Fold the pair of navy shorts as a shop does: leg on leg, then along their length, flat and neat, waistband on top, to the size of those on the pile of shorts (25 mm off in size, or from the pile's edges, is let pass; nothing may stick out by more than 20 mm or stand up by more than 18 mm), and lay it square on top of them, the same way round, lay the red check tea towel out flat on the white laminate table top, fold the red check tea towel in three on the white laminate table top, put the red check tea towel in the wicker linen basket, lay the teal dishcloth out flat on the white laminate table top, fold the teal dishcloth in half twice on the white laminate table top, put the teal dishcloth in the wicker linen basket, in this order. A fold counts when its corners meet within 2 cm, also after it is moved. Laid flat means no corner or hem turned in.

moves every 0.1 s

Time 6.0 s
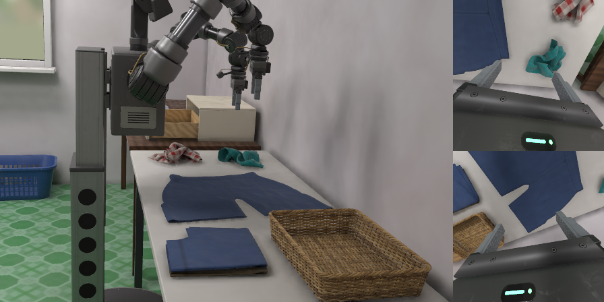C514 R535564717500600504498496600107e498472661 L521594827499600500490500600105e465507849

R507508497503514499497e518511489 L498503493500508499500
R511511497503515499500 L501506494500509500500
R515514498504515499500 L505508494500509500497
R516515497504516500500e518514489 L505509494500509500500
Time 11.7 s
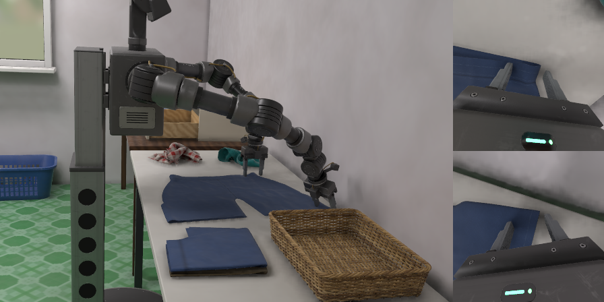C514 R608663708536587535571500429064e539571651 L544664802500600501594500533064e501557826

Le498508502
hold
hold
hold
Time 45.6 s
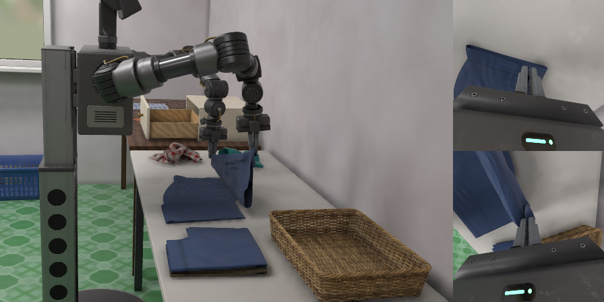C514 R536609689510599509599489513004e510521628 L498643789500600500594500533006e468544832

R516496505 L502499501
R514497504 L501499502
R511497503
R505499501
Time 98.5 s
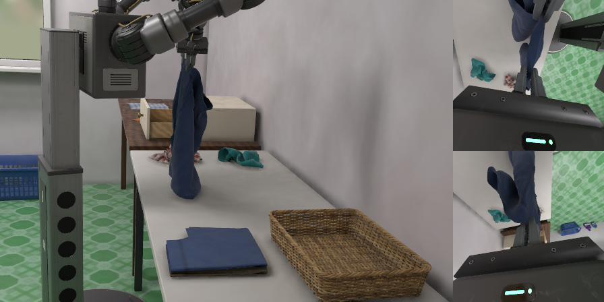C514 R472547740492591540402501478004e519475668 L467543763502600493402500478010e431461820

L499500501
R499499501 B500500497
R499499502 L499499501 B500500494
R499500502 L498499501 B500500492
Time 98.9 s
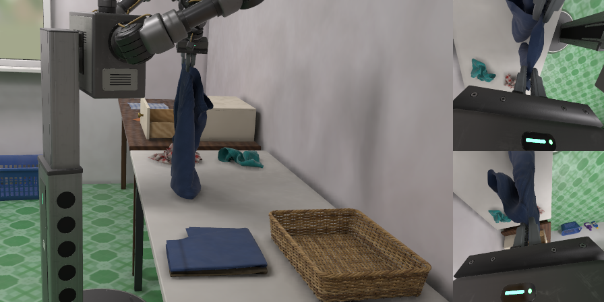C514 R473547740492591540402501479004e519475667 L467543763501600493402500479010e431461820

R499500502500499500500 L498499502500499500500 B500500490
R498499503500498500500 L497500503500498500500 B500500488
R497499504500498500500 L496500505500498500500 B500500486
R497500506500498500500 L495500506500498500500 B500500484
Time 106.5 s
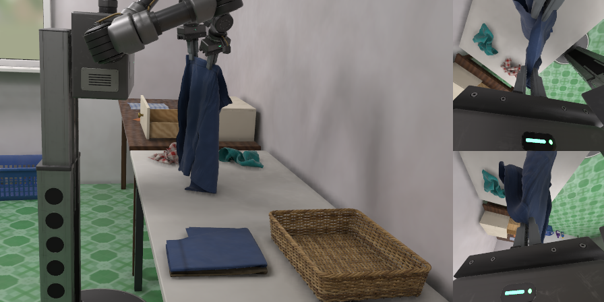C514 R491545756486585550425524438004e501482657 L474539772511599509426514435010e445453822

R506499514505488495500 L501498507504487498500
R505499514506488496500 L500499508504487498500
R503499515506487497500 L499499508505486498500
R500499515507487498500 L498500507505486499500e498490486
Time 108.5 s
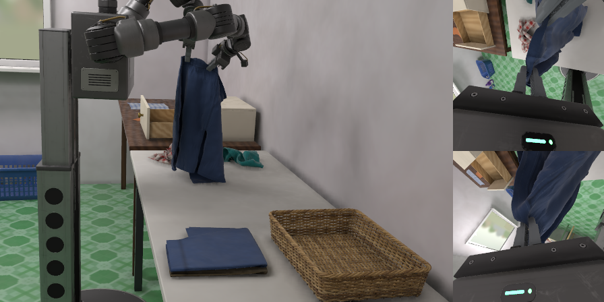C514 R489548789445560559489565424004e498501684 L467541786489588545498545411010e448443801

R497502508504495500500 L496501502502495500500e503501497
R498501506503496500500 L496500501502496500500e502500499
R498501505502497500500 L497500500501497500500e502500499
R498500503 L498500500501498500500e501500499
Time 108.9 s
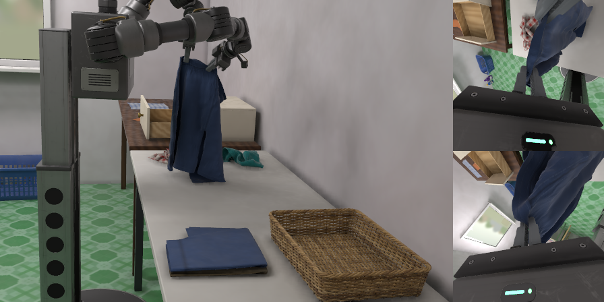C514 R488549792442558558494567426004e497503689 L466541787487588547503547412010e449444800

Le500500499
hold
hold
hold
hold
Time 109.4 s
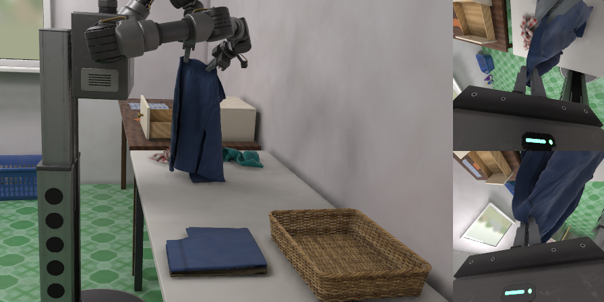C514 R488549792442558558494567426004e496503689 L466541787487587547503548412010e449444799

hold
hold
hold
hold
R502503499500500499500 L501504499
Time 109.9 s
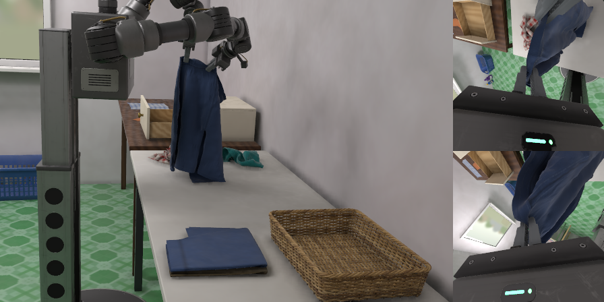C514 R488549792442558558494567426004e496503689 L466542787487587547503548412010e449444799

R504508499 L503509499499500499500
R505511499501500499500 L505512499499499498500
R507512499501500499500 L506513499
R508513498501500498500 L507515498500500498500
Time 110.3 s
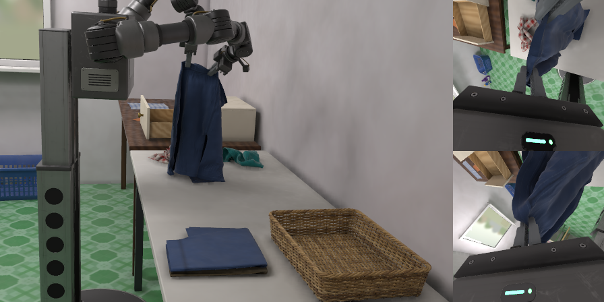C514 R491554792443558558495568427004e497505689 L468547787488588546505547412010e453447800

R508514497500500498500 L508515497499500498500
R509515496500500498500 L508515496499500498500
R509515496501500498500 L509516495499500497500
R511515495500500498500 L511518495499500497500e515510493
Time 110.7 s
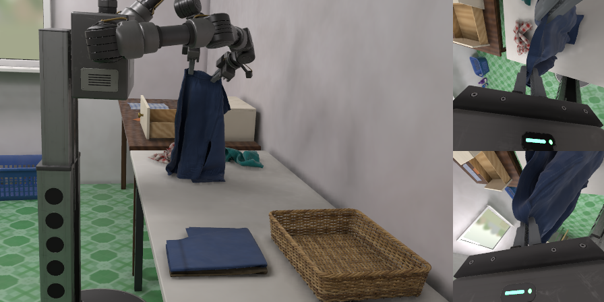C514 R494560790445560558497568427004e497508689 L472554785491589545507545411010e460451799

R514515493500500498500 L513517494499499498500
R515515492499499498500 L516517492499499498500
R517515492499499498500 L517517491499500498500
R518515491499500497500 L519517489499500497500
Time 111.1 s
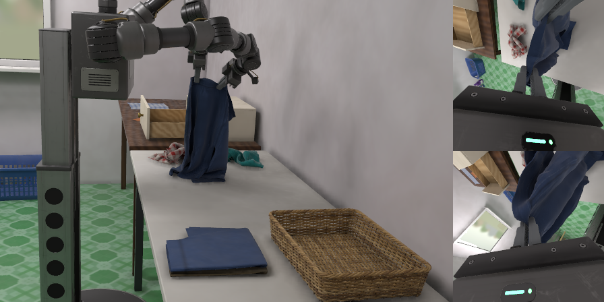C514 R500566787446562557499567426004e497511690 L478561782492590544508544411010e467457795

R519515489499500497500 L519517488499500497500
R518515486499500498500 L517517486498500497500
R515516485498499498500 L514518484
R512516484497499497500 L511518483499500497500
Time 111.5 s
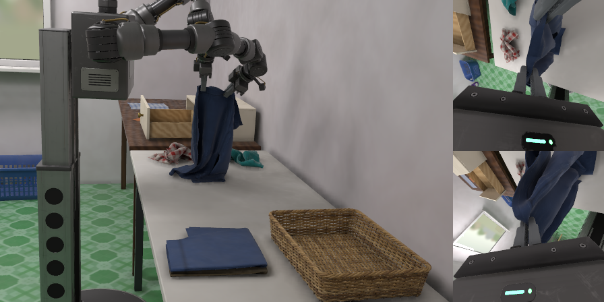C514 R508574781448565555502565424004e498514689 L486569775496591542510542410010e474463791

R508517483496499497500 L508519483499499497500
R507518481495499496500 L506519482498500497500
R507518480495499496500 L505519480498500497500
R507518480494499496500 L505519480e512514480
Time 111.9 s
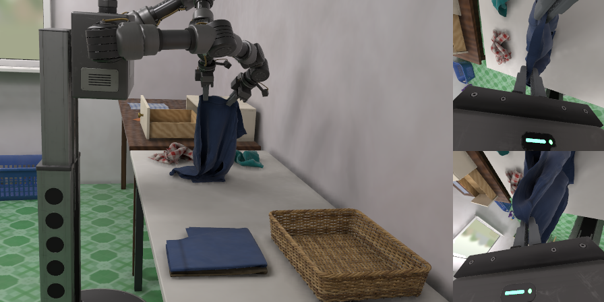C514 R511582773451571550506560420004e499514687 L488578767499592539513539409010e480470784

R506518479494499496500 L506520479499500498500e511514478
R506518479494499496500 L506520479499500497500
R506518478494499496500 L505519480499500497500
R505517479494499496500 L504519480498500497500
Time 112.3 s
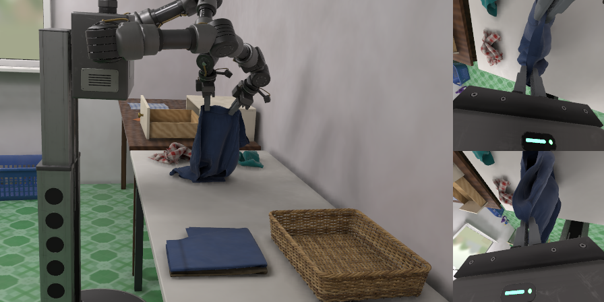C514 R514589765454577543510553416004e501513684 L490585760502592539514538409010e485476775

R505517480494499497500 L504518481498499497500
R505516481495499497500 L505518481497499497500
R504516482496499497500 L504518481497500497500
R503515482496499497500 L504517482497500497500
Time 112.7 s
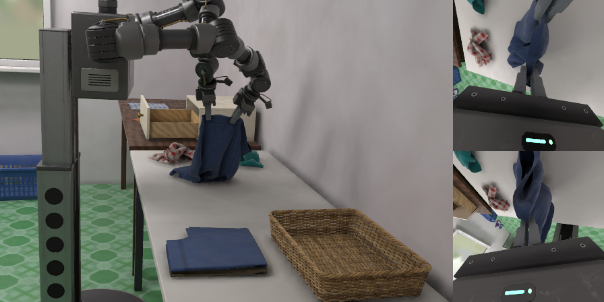C514 R516596757457582537513546412004e502513682 L492593752505593535516534407010e488484769

R503514482496499497500 L503515482497500497500
R503513483496500497500 L502515483497500498500
R503513484496500497500 L502514484497500498500
R502512485496499497500 L502513486497499498500
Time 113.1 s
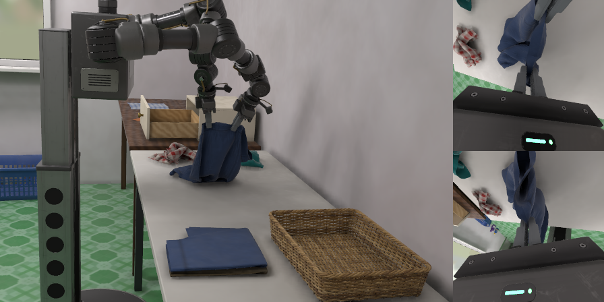C514 R517603749460586531516540410004e503513680 L494600744509595531518529406010e490490765

R502511486497499498500 L502512486497500497500
R501509488497500498500e502505496 L501511487498500498500e505517497
R501509488497500498500 L501510488498500498500e505518499
R501508490 L501509491
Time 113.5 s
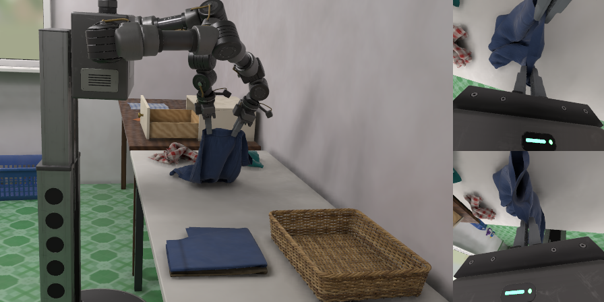C514 R517607744462588528517536408004e503515678 L494605739511595528519526405010e492496763

R501506492498500499500 L500507492498500499500
R500503495 L500504495
hold
hold
hold
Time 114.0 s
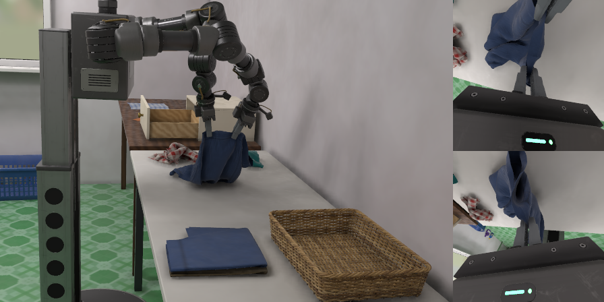C514 R518609742463589526517534408004e504515677 L494607737512596526519524405010e492498762

hold
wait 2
R500503496499499499500 L500503496
R501507492 L501507492499500499500
R502510489498500499500e502508496 L502511489498500499500
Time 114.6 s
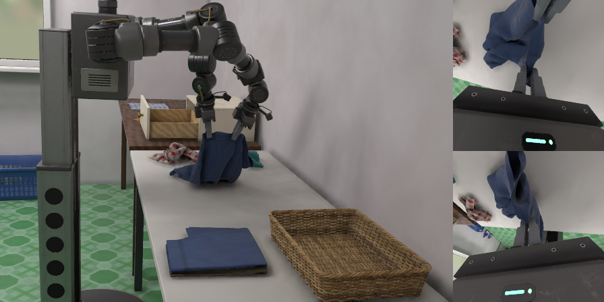C514 R518609741464590525519534408004e504516677 L494608736512596526519524405010e492500761

R503511487498500499500e503512494 L502512487498500499500
R503513485497500499500 L503513486498500498500e503518495
R503515484497500499500 L502515485497500498500e504525498
R503515483497500498500 L503516483497499498500e503523496
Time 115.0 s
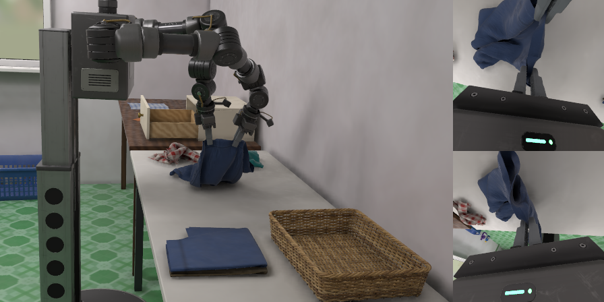C514 R519616734465591522519530406004e505520675 L495614729514596523520520404010e494507759

R503517482497500498500e503511492 L503517482497499498500e501519491
R503518480497500498500e503513492 L503518480497500498500
R504518479496500498500e502512494 L503519479496500498500e501524491
R503519478496499498500e502514493 L503521479496500498500e501530495
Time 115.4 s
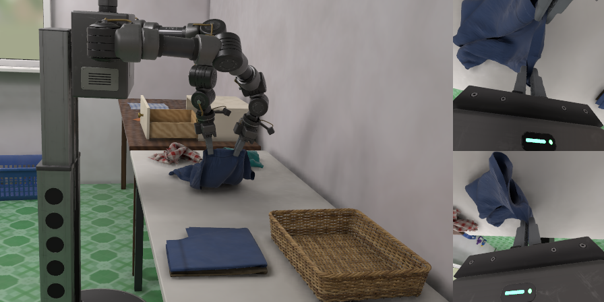C514 R520623726467593518519525405004e506524671 L497622721516597518521515403010e494516754

R503521478496499498500e502513493 L503522479496500498500e498528493
R504520478496500498500e501512492 L504520478496500498500
R504520477496500498500e501515492 L504521477495500497500e497526492
R503521476496500498500 L503522476495500497500e497531497
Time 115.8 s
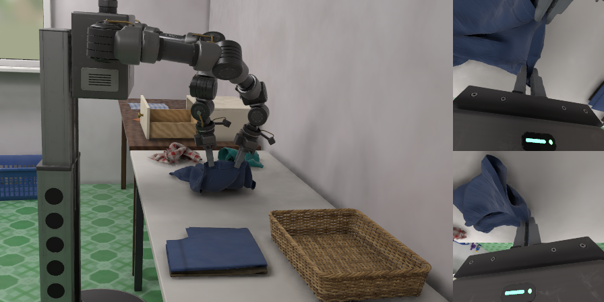C514 R522632717470594512521519404004e506531668 L498631712519597512521508403010e493527751

R504521476496500497500 L503522477495500497500e495531493
R504521477496500497500e500516491 L503522477495500497500e495530496
R503521477496500498500e499518491 L503522477495500498500e493530496
R503520477496500498500e499519492 L504521477495500498500e492531497
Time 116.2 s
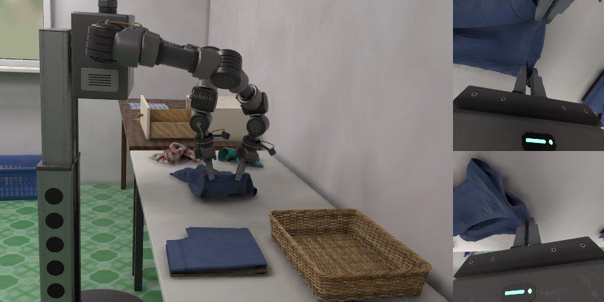C514 R523641707473596507521513403004e506538664 L499641702522597505522501402010e490541749

R505519476496500498500e498516493 L505520477495500497500e492528496
R505518477496500498500 L505519479495500497500e491527496
R505518478496500498500 L504518478494500498500e491525498
R505516479496500499500e497516496 L504517479494500498500e490524499
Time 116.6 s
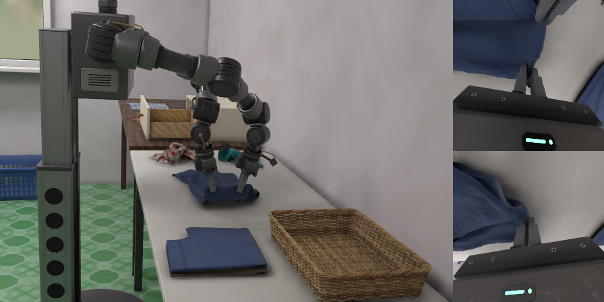C514 R525649698475597502522508403004e506543661 L501648693525597499522494403010e487552747

R504515481497500499500 L505516480494500498500e490524498
R504514481497500499500 L505515481495500499500
R505513482497500499500e495514498 L504513482495500499500
R504512484497500499500 L503512483495501498500e493513495
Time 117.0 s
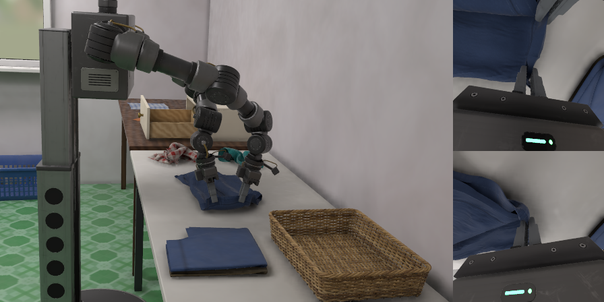C514 R527655690476597498522503402004e504550660 L503655685526596492522486403010e483560745

R503510485 L503511485496500498500e491516498
R503508488498500500500 L503509488497500499500
R502507490498500500500 L502507490497500500500
R501504494 L501504494
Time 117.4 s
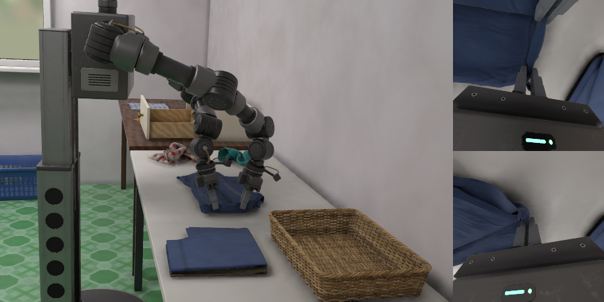C514 R528660684476597495522500402004e503554660 L505660678528595486521480404010e480565743

L500501498
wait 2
R500500500
R500500500500500500510 L500500499500500500510
R500500498500500500507 L500500498
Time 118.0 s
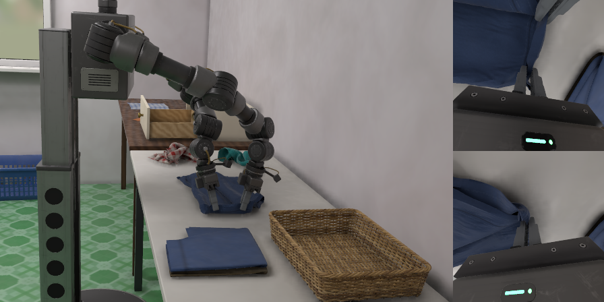C514 R528660683476597495522500402004e503554660 L505660678528595485521479405010e479565743

R500500497500500500518 L500499497500500500513
R501500497 L501499497
R501500498500500500522 L501499497500500500511
R500500498 L501499497
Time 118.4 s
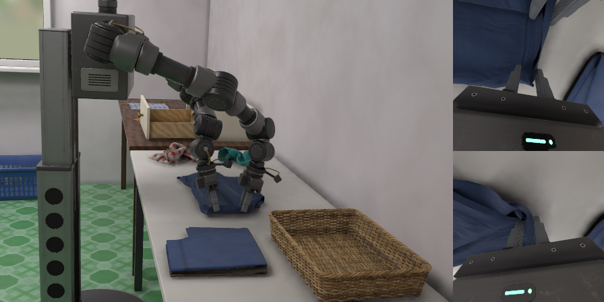C514 R528660682476597495522500402030e503554659 L505660676528595485521479404034e479565741

R500500497500500500515 L500498498500500500511
R501500497 L500498498
L500499498
R500500499 L500500498
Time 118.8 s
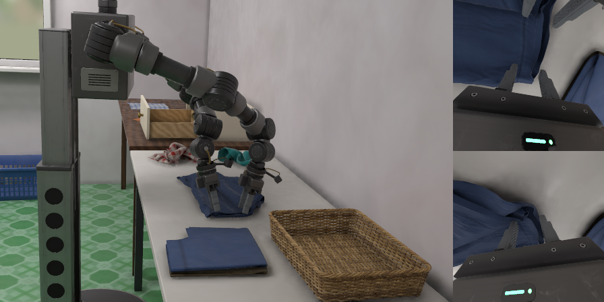C514 R529660681476597495522500402045e503554658 L505659675528595485521479404045e479565740

hold
hold
hold
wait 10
R501492498500501500500 L499493501500499500500
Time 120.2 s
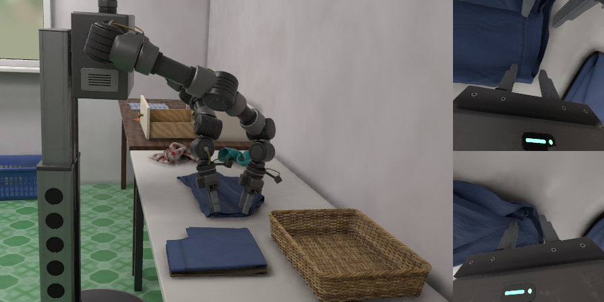C514 R529660680476597495522500402045e503554658 L505659675528595486521479405045e478565740

R502484496499502500500 L498486502499499501500
R502480494499502500500 L498482503499498502500
R501481495500502500500 L497482504499498503500
R502480495500503500500 L496482506499498503500
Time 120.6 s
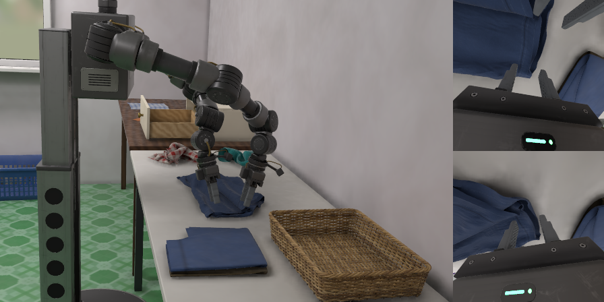C514 R530652678476597495518499402045e506547653 L504652676525596485524478405045e481562743

R501481495499503500500 L495482508499498502500
R501482495499503500500 L494483509499498502500
R501483495499503500500 L493484510499498503500
R501484496499504499500 L493485512499496503500
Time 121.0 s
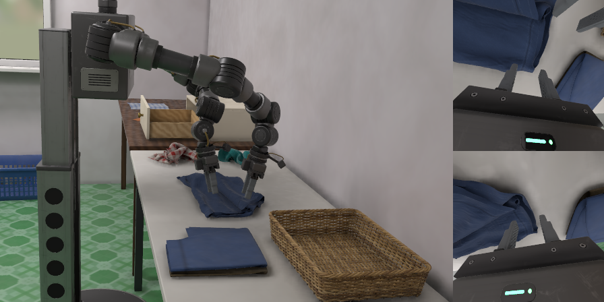C514 R530644676477597495514498401045e508542647 L501644680522596484528478407045e485559749

R500486497499506499500 L492485513499494503500
R499487497499510498500 L490485517499491504500
R497487497499512498503 L488486521499488505503
R495487496498513497500 L486487526500487505500e508489519
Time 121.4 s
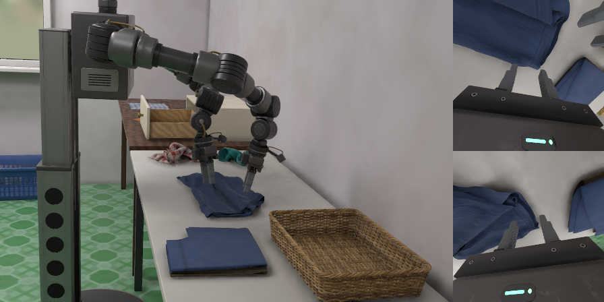C514 R529639675479598496499496400045e509538641 L497638689519597485543478412045e487558757

R493488496498514497500 L485486529500487504500e511479519
R491489496498514497500 L483486533500487504500e512474522
R489489496498514497500 L481487537500487505500e511472525
R487490495498514497500 L480488540500486506500e510469525
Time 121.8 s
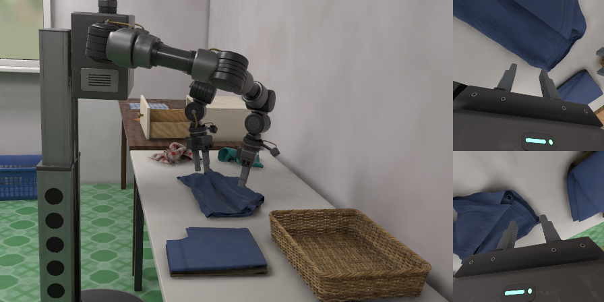C514 R525634673483599497478494403048e508535632 L490632703516598488561481423048e492548766

R487491495499514497500 L479489541500486506500e509466525
R487492496499514497500 L479491542499486505500e505475529
R486493496498514497503 L479492541499486505503
R485495496498514497500 L480494540500486506500
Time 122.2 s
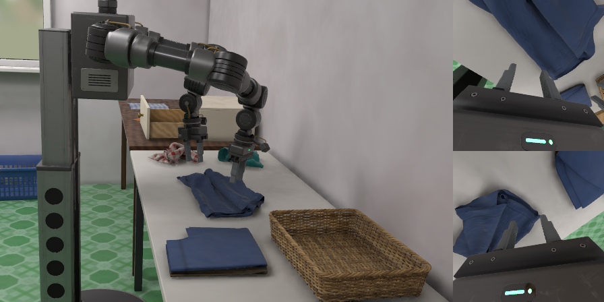C514 R520631671488599498458493410048e507534624 L481628720511599490576485437051e494538779

R486497496498514497500 L482496539500486506500
R486499497499514498500 L484499536500486504500
R486500497499515498500 L484500534501486503500
R486500499499515498500e498501493 L485501532501485503500e495495522
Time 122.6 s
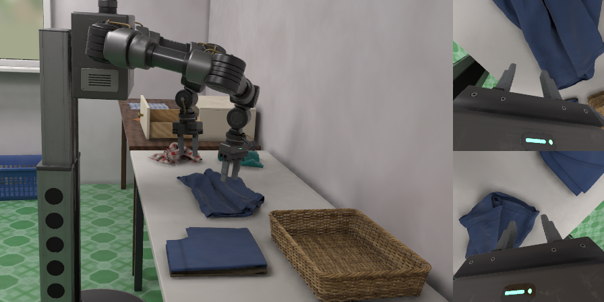C514 R514630670491600498441493419051e506536619 L476628734508599492587489452051e492538792

R486500500500515498500e499496496 L486501532501485503500e497486519
R486500502500515498500e500494498 L487500531501485502500e497488519
R485500503499515498500e500499499 L487500531502485502500
R484501504500515498500e499503499 L488502530502485503500
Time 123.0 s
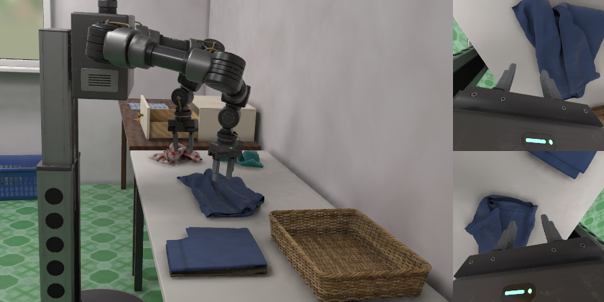C514 R507630671494600499423495437051e505535617 L469628749506600495597493476051e490534801

R484501505500515498500 L489502528501486503500
R484502505500514499500 L488503527501486502500
R484502506500513499500 L488503527501486502500
R484502507500513498500 L489504526501487502500
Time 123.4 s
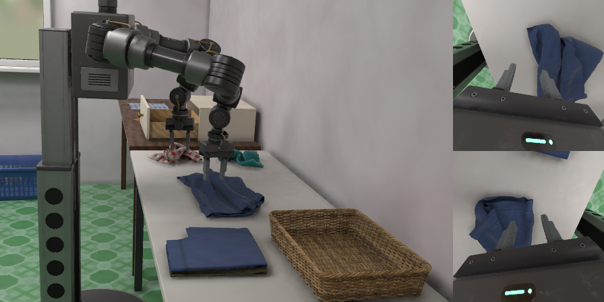C514 R501631673497600501411497454051e505537618 L465629761503600497600497497051e486535812

R484502507499513498500e503500510 L490505525501488502500
R485502506499512498500e505493513 L491505523501488502500
R485502506500512499500 L491505523501488501500e484507524
R485502506500511499500 L492505521501489501500
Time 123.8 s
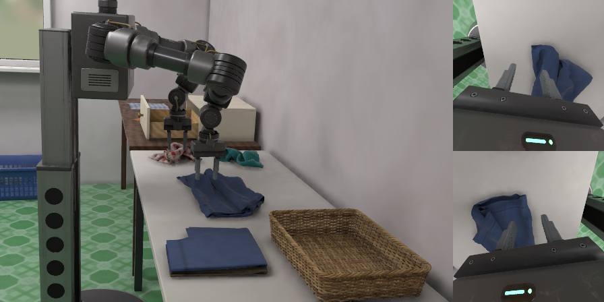C514 R494632676499600500404499471051e506536622 L461632771501600499599499514051e480537823

R487503506500510499500 L493505518501490502500
R492502504500506499500 L495504511501494501500
hold
L500500500
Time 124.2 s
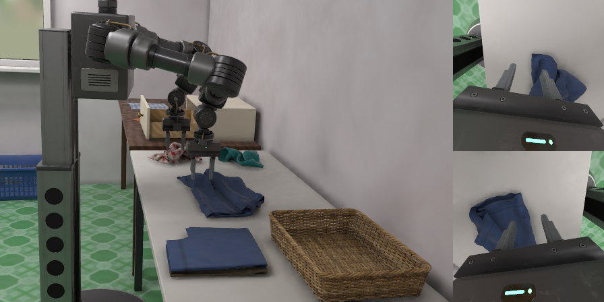C514 R491633678500600500402501479051e507538625 L459633775500600500598500522051e476539828

hold
hold
hold
R501503499 L502503500500499500500
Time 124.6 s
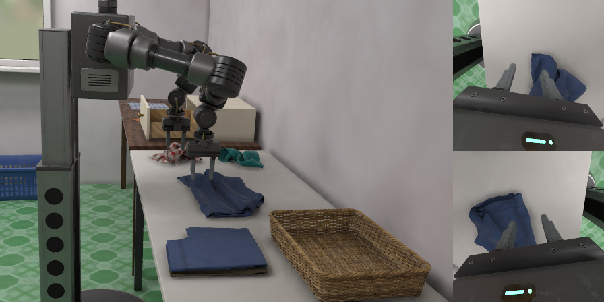C514 R491633677500600500402500478051e507538624 L459633775500600500598500521051e476538828

R503507498 L504506498500498500500
R506511497 L506511497500496500500
R508515497 L508515496500495500500
R508519497 L508519495500494500500
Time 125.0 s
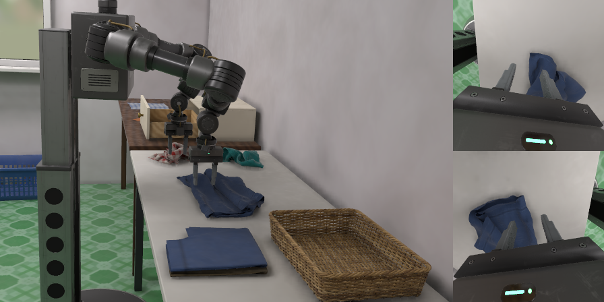C514 R494638676500600500402500478051e506541623 L462638774500600500596500528051e475542828

R508522497500499500497 L509522495500493500497
R508524496 L508525495500492500500
R507526497 L507526496499492500500
R506526498 L505526497500492499500
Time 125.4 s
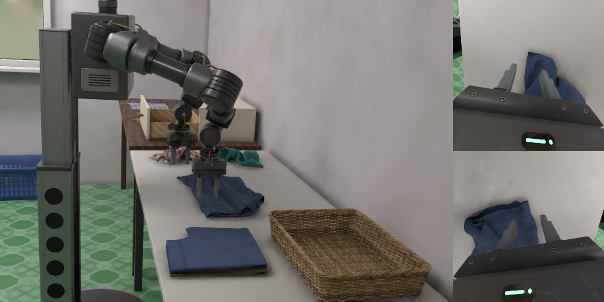C514 R497647675500600500403500477048e504548622 L465648772499600500593501537048e474549826

R504526499e496514504 L504526498500492499500
R502526499500499499500 L502525498500494499500
R501524500 L501524500500496499500
R500521500500500499500 L500521500500498499500e496513496
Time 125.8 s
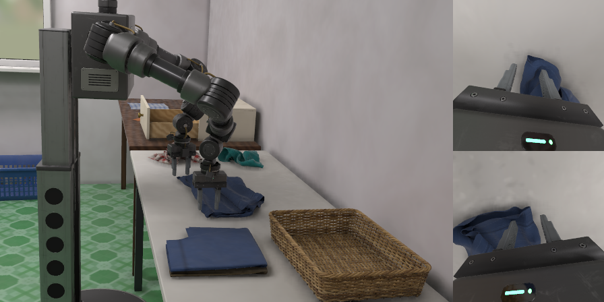C514 R498660675501600500403501477048e502555624 L466660771501600500589499546048e472557824

R500517500501500498500 L500517500501499499500
R499513500 L500513500501500499500
R500509499500500499494 L500509500500500499494
R501505500 L501505501500500499500
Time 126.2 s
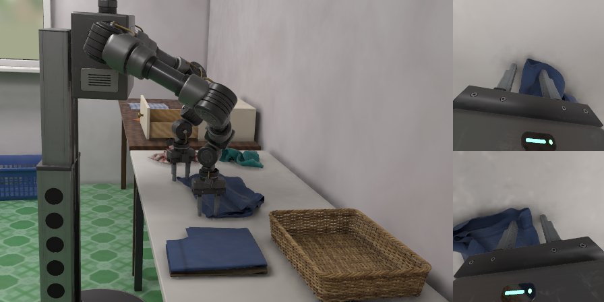C514 R498664675502600501403503477048e500559624 L467665771502600501589498546048e471561823

R502503501 L502502501
R502503501500500500494 L502502501500500500494
R503502500 L503502502500500500500
R504502500500500500495 L503502502500500500494
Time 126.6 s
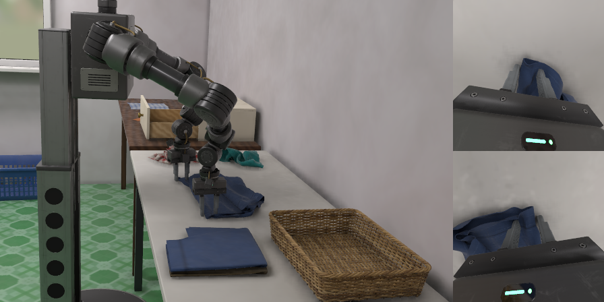C514 R499664675504600501403504477031e500559625 L468665772503600502589496546031e470561823

R504502501 L504502502
R503502501500500500494 L503502502500500500494
R504502501 L504502502
R504502500500500500494 L503502502500500500494
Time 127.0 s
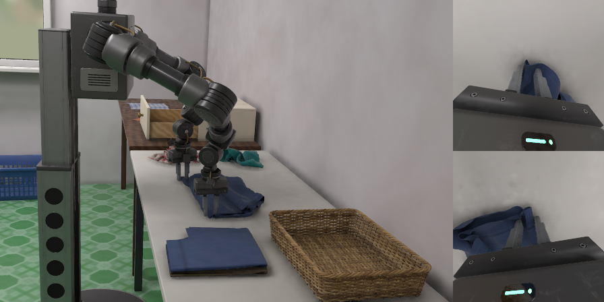C514 R501664675505600501403505477020e500559625 L469665772504600502589496546019e470561824

R504502500 L504502502
R503502500500500501494 L503502502500500500494
R504502501 L504502502
R504502501500500500495 L503502502500500501496
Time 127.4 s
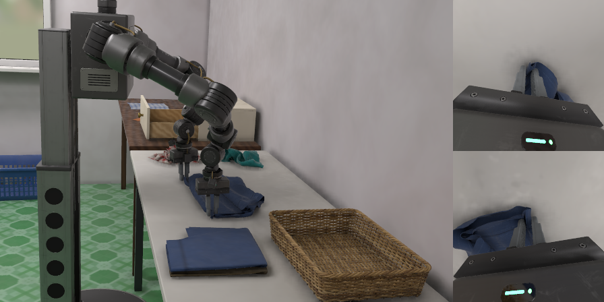C514 R502664676504600501403504477014e501558625 L470665773504600502589495546012e470560824

R504502501 L504502502
R503503500500500500497 L502502502500500500497
L501502501500500500500
L500502501
hold
